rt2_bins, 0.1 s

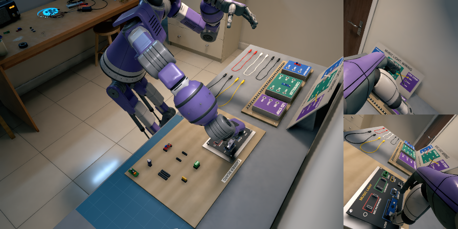R 503 -405 79, 7 12 -99, 47 87 14, 33, tips 15 14 125, 15 80 125, 7 43 75, -10 41 66. L 475 2 364, 34 -81 -48, -92 -39 0, 96, tips 15 12 123, 21 -106 124, 4 -106 125, -13 -107 122. Base. Camera 477 -1101 864, -21 69 -70, 96 26 -4

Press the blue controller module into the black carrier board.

0 128 128 126 128 128 131 167 128 128 128 128 128 128 128 128 128 128 128 128 128 128 128 128 128 128 0 128 128 128 128 128 128 128 128 128 128 128 128 128 128 128
